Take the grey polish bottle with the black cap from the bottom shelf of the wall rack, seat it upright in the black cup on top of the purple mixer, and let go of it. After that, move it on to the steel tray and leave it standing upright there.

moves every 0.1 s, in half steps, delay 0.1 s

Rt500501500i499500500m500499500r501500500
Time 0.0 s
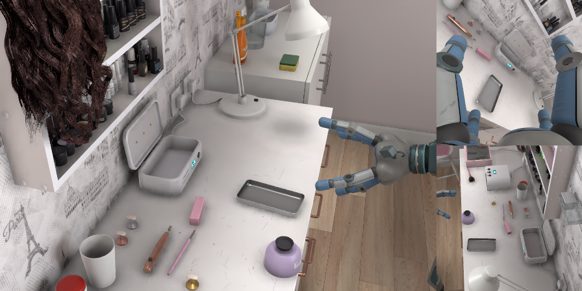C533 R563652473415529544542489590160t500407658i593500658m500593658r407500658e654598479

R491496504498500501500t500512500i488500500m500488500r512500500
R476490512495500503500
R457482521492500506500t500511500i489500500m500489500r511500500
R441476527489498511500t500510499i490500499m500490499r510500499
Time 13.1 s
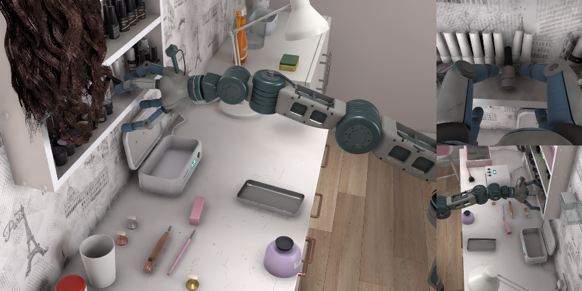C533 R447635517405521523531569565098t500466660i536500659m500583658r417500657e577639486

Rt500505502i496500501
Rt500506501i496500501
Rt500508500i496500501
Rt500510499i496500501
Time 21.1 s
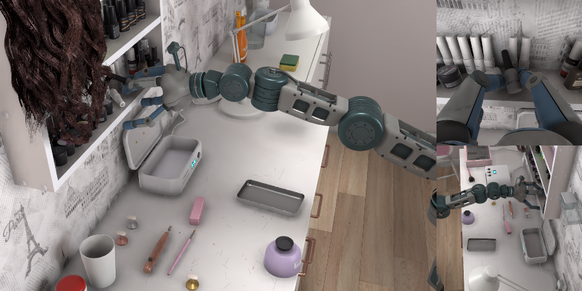C533 R448633517405521523531569565077t500487658i524500666m500583658r417500657e578637486

Rt500504499
R505500497
R516500494
R533496492
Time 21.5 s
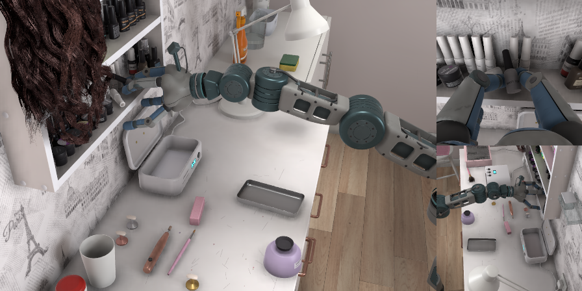C533 R449634516405521523531569565076t500488658i524500666m500583658r417500657e581634486

R545496487
R561496481
R579496476
R591502471498502493500
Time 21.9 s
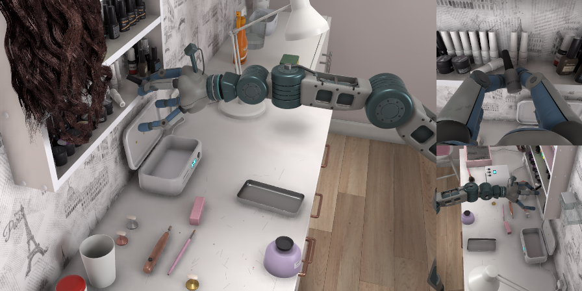C533 R462633513405520523531569565075t500489658i524500666m500583658r417500657e596620488

R590514467492504483500
R578528463488504476500
R572538466486506469500
R563542465485508465500
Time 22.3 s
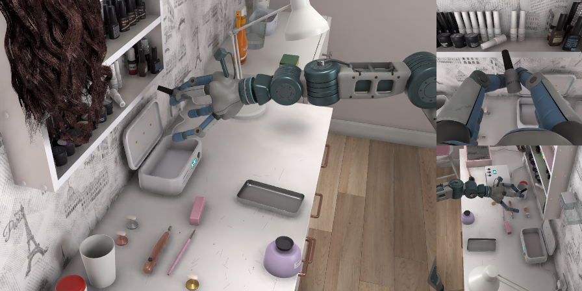C533 R481638506410536524543568559075t500489658i524500666m500583658r417500657e611609486

R553544467485510465500
R548544470485510465500t500503500
R543542470483508464500t500504500
R540540474483508464500t500506499
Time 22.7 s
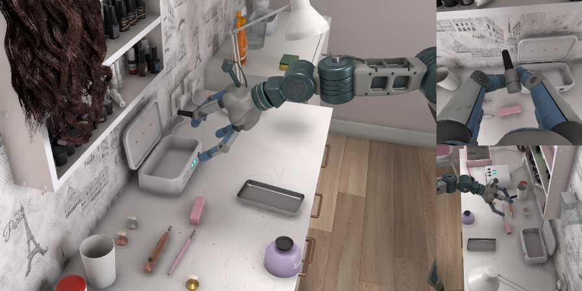C533 R492648499424560524563560549075t500489658i524500666m500583658r417500657e613606483

R538540475483510464500t500507498
R537542473485510465500t500507497
R536542475485508465500t500505496
R536544475484508467500
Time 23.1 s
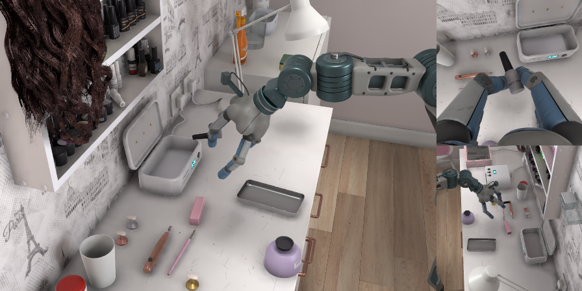C533 R501658494443580521580547538070t500494657i526500667m500583658r417500657e609607480

R535546477484510467500
R535548477485510465500
R533550478485508465500
R531556479484508467500
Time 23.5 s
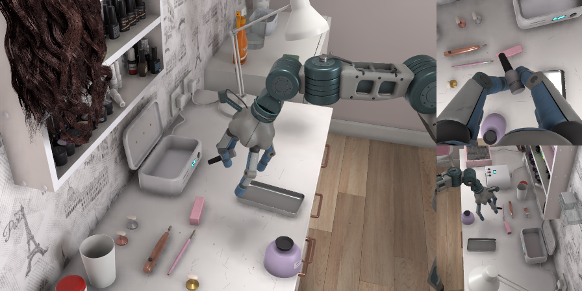C533 R510669488467593514592528528070t500494656i526500667m500583658r417500657e603610478

R531564479484508467500
R528574481484508467500
R525582486484508469500e456550523
R517580490487506474500
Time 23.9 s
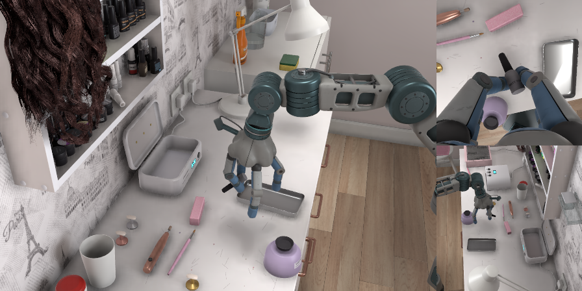C533 R516685484491600504598508520070t500494656i526500667m500583658r417500657e594618479

R509572496490504483500
R503556497496502493500
R502540501
R500524500498500499500
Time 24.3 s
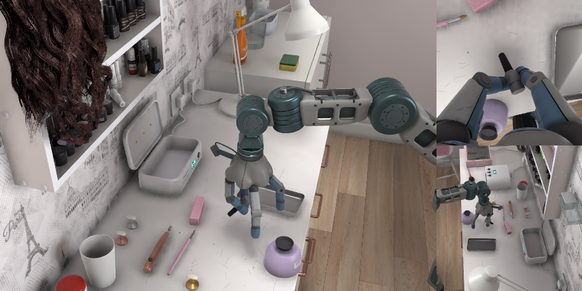C533 R518698483500600500598500517070t500494656i526500667m500583658r417500658e590624482

hold
hold
R502498501
hold
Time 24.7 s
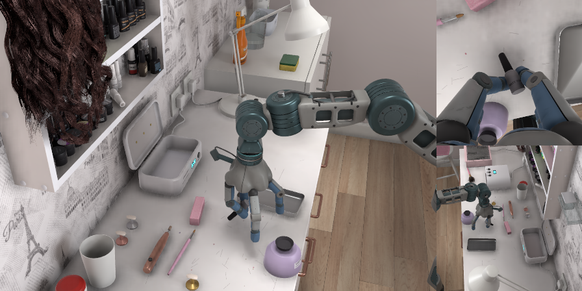C533 R518699483500600500598500517070t500494656i526500667m500583658r417500658e589624482

R500502500
R500506500
R500510500
R500512500
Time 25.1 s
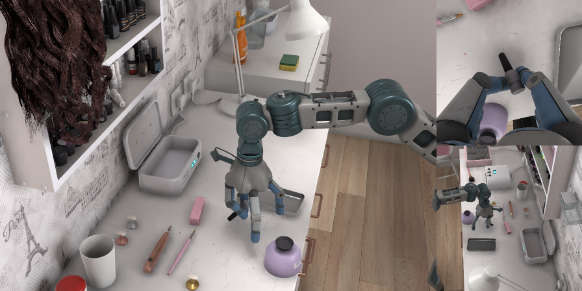C533 R518700483500600500598500518070t500494656i526500667m500583658r417500658e589625482

R500512500
R500512500
R502510501
R502510501
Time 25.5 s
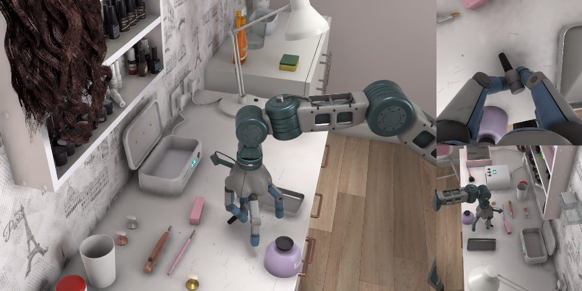C533 R518703483500600500598500518070t500494656i526500667m500583658r417500658e589625482

R500510500
R500510500
R502508499
R506508500
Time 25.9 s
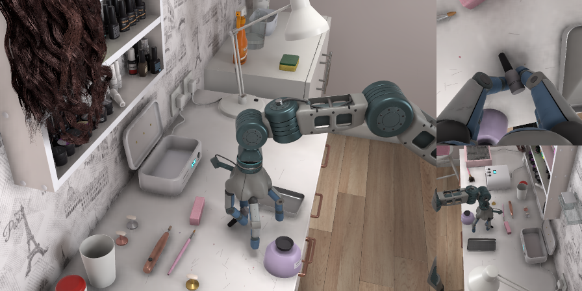C533 R518705483500600500598500517070t500494656i526500667m500583658r417500658e589626482

R506508500
R504506499
R504506499
R504508501
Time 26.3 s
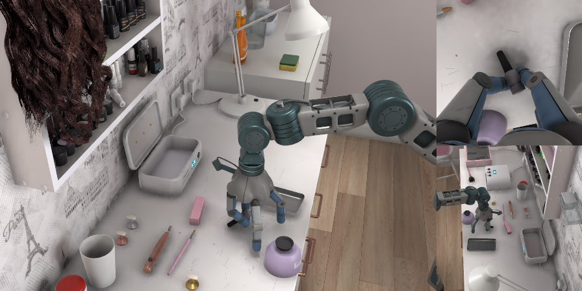C533 R519707483500600500598500518070t500494656i526500667m500583658r417500657e590625483

R504506501
R504504499
R502504499
R500504500
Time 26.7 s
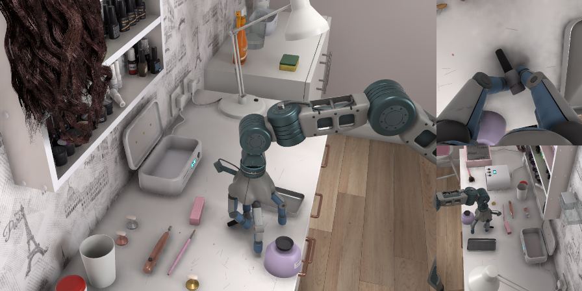C533 R520708483500600500598500517070t500494655i526500667m500583658r417500658e590625483

R500500500
hold
Rt500493504
Rt500489505
Rt500487506
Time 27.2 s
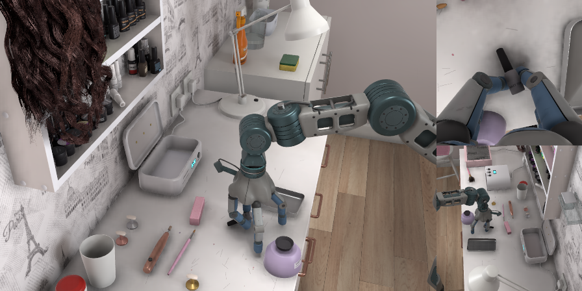C533 R520708483500600500598500518076t500488659i524500666m500583658r417500658e590625483

Rt500492503
Rt500500499
Rt500503499i499500500
Rt500503499i502500500
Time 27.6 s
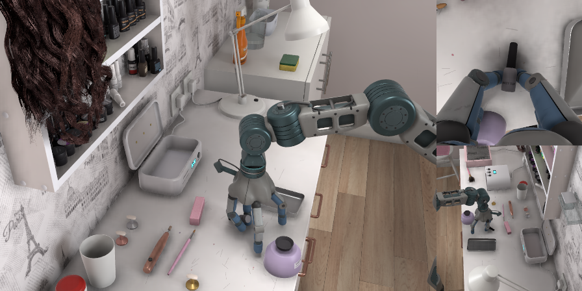C533 R520708483500600500598500517081t500483661i521500665m500583658r417500658e590625483

Rt500499500i504500500m500503500r497500500
Rt500496500i506500500m500505500r495500500
Rt500487499i508500497m500505500r495500500
Rt500480498i511500494m500501500r499500500
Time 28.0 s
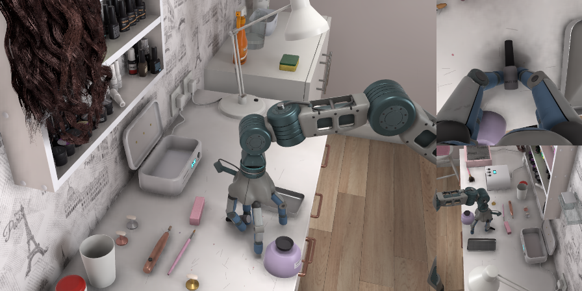C533 R520708483500600500598500518090t500479661i527500665m500587658r412500657e590625483

Rt500483497i517500493m500496500r505500500
Rt500488498i513500495m500492500r508500500
Ri507500497m500491500r510500500
Rm500490500r510500500
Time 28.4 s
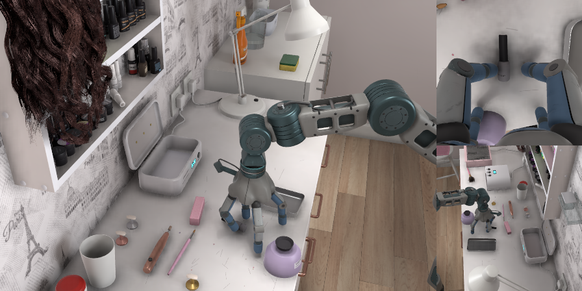C533 R520708483500600500598500518101t500461658i541500659m500581658r419500658e590625483

Ri499500499m500490500r510500500
Rm500490500r510500500
Rm500490500r510500500
Rm500490500r510500500
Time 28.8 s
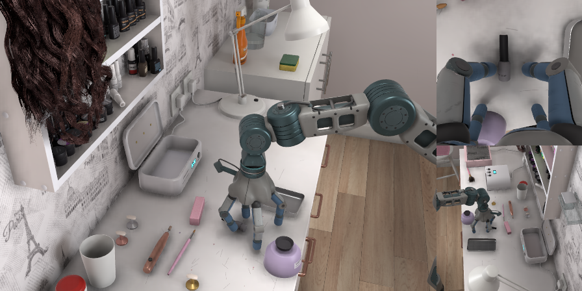C533 R520708483500600500598500518091t500460658i540500658m500570658r431500658e590625483

Rm500490500r510500500
Rm500490500r510500500
Rm500489500r510500500
Rm500489500r511500500
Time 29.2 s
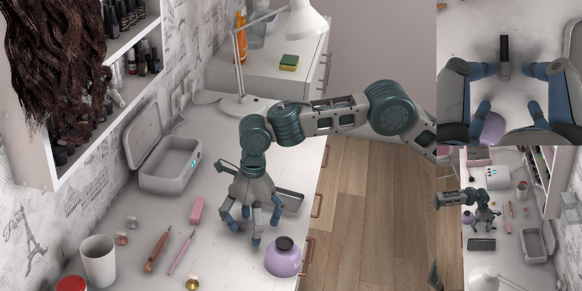C533 R520708483500600500598500518079t500460658i540500658m500558658r442500658e590625483

Rm500489500r511500500
Rm500490500r511500500
Rm500490500r510500500
Rm500491500r509500500
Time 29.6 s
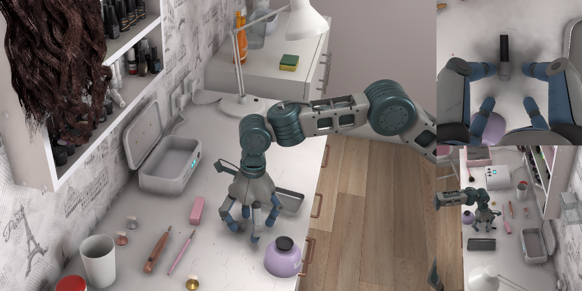C533 R520708483500600500598500518067t500460658i540500658m500546658r454500658e590625483

hold
hold
R500502500
hold
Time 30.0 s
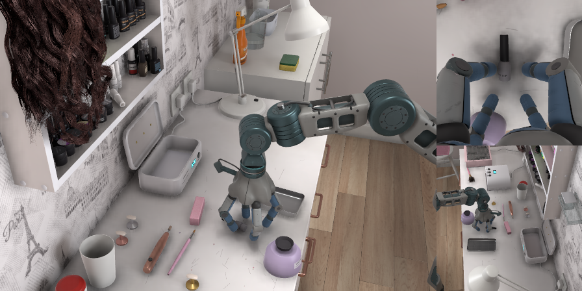C533 R520708483500600500598500518061t500460658i540500658m500540658r460500658e590625483

R500502500
R500502500
R500504500
hold
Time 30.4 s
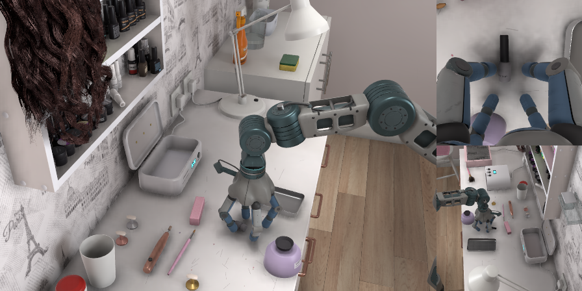C533 R520708483500600500598500518061t500460658i540500658m500540658r460500658e590625483

R502502501
R502502501
R500502500
hold
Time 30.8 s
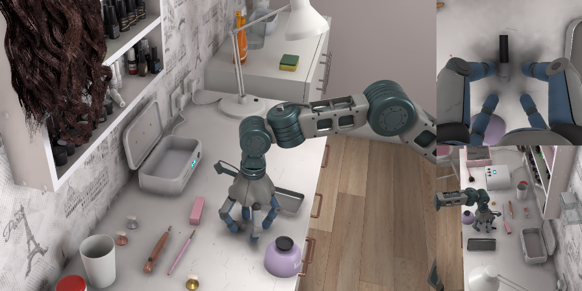C533 R520709483500600500598500518061t500460658i540500658m500540658r460500658e590626483

hold
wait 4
R490496508t500506500i494500500m500494500r506500500
R475492514
R466494518t500506500m500494500
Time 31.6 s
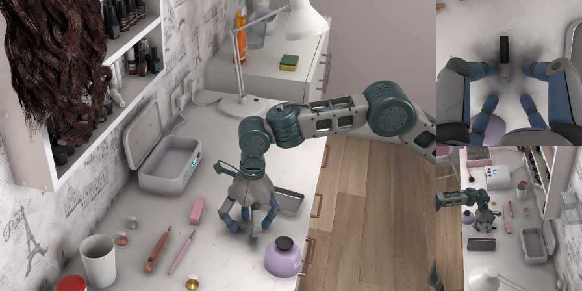C533 R518708484500600500598500518056t500463658i537500658m500538658r462500658e588627483

R464496519t500503499i497500499m500496499r503500499
R463500521502502501500t500506498i492500497m500492497r508500497
R466504518t500503499i496500499m500497499r503500499
R474506513t500504499i493500498m500493498r507500498
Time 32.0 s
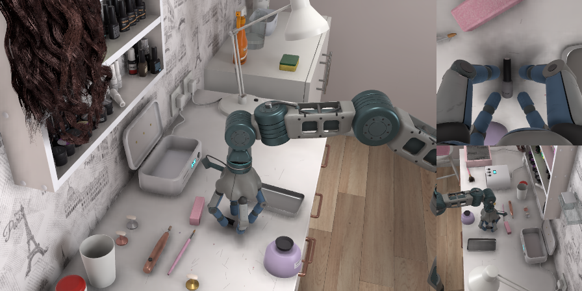C533 R510708488500600500599500517043t500469657i531500656m500531656r469500656e581634482

R480506511t500504499i494500498m500493498r506500498
Rt500498501i503500501m500503501r498500501
R498502501i505500502m500505502
hold
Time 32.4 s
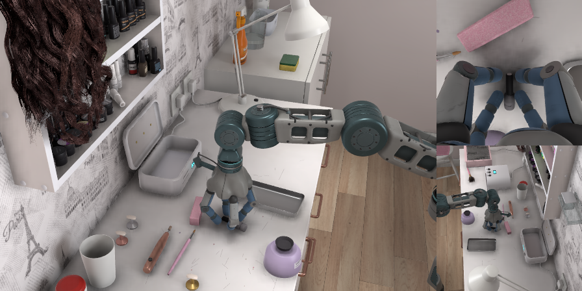C533 R507709490500600500599500517038t500471657i528500656m500528656r472500655e578638482

R500500500
hold
R500500500500498500500r499500501
R500504500
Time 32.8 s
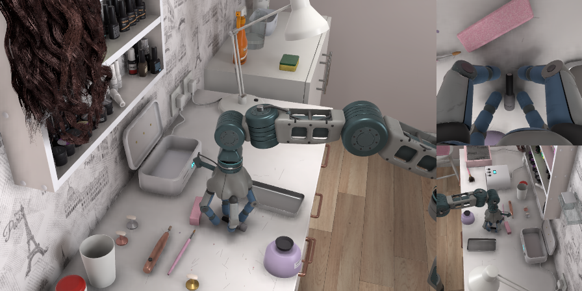C533 R507709490500600500598500517045t500468657i532500657m500532657r468500657e578638482

R500506500500498500500
hold
hold
R501502502t500505500i495500500m500495500r505500500
hold
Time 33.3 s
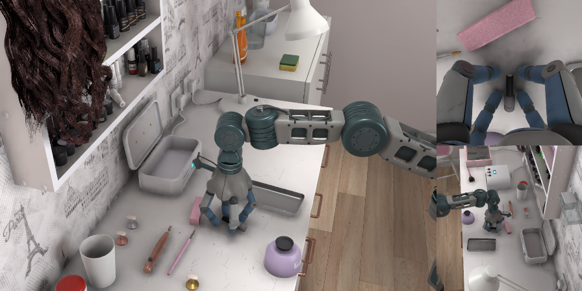C533 R507710490500600500598500518044t500468657i532500657m500532657r468500658e578638482

Rt500505500m500495500r505500500
Rt500505500i495500500m500495500r505500500
Rt500505500i495500500m500495500r505500500
Rt500505500m500495500r505500500
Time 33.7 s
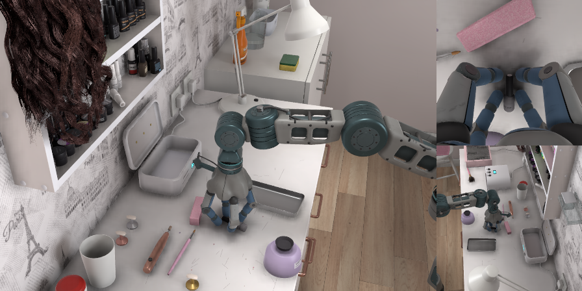C533 R507710490500600500598500518032t500475657i526500657m500526657r473500658e578638482

R500502500t500505500i495500500m500495500r505500500
Rt500505500i495500500m500495500r505500500
R499502502500500500500t500505500i495500500m500495500r505500500
R499502502t500501500i495500500m500499500r506500500
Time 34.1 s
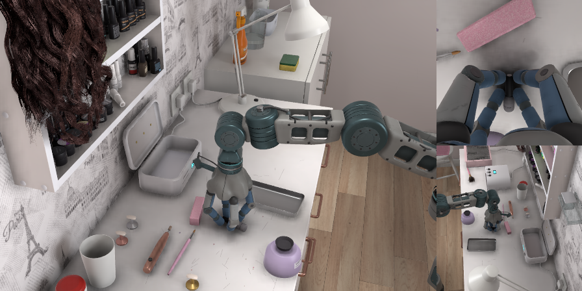C533 R507710490500600500598500518022t500480658i521500658m500521658r478500658e578638482

Rt500501499i499500499m500498499r502500499
Rt500504498i495500497m500494497r506500497
Rt500508497i490500495m500489495r510500495
Rt500507497
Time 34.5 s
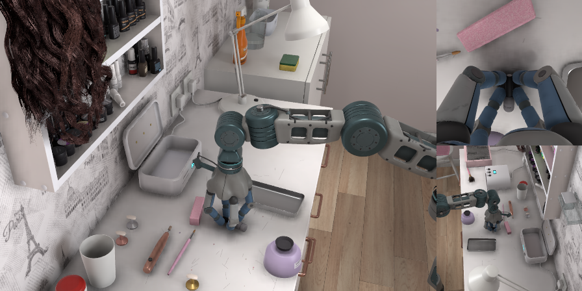C533 R507710490500600500598500518020t500481657i520500657m500520658r479500658e578638482

hold
Rr508500496
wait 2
R500492500
R500482500
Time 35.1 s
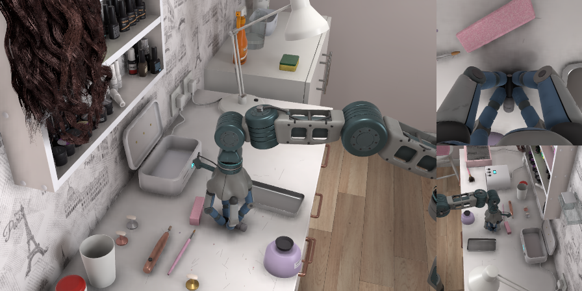C533 R507709490500600500598500518018t500482657i519500657m500519657r480500657e578638482

R500462500501498502500
R502448499504496507500
R505438495508490515500
R508434494515484523500
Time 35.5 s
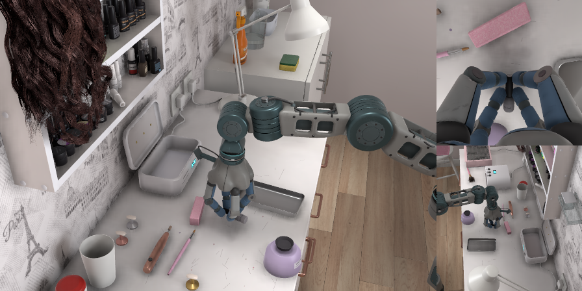C533 R507699490494600503597505522018t500482657i519500657m500519657r480500657e583630481

R511440491516482525500
R516448488515480527500
R519454484513480526500
R520458481513482526500
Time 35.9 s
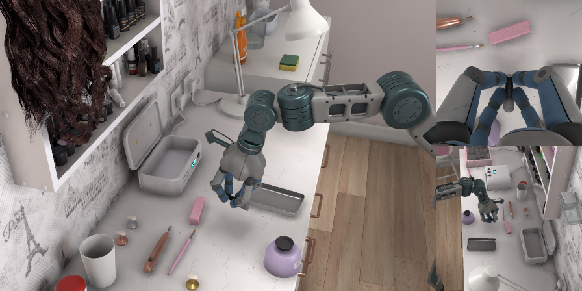C533 R510687488473596512590521537018t500482657i519500657m500519657r480500657e598616480

R520464481511482528500
R522468481509482527500
R524470480509482529500
R523474477509480529500
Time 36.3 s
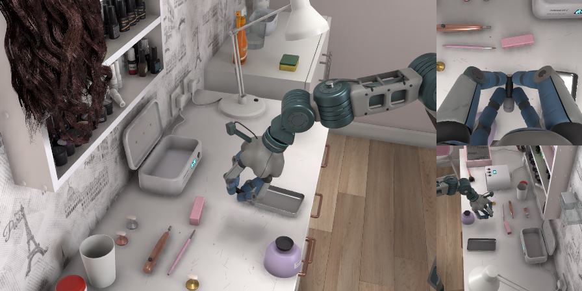C533 R514680483451586514578536551018t500482657i519500657m500519657r480500657e615607481

R525476478507480529500
R525478478505482528500
R525480476505482528500
R525480476504480530500
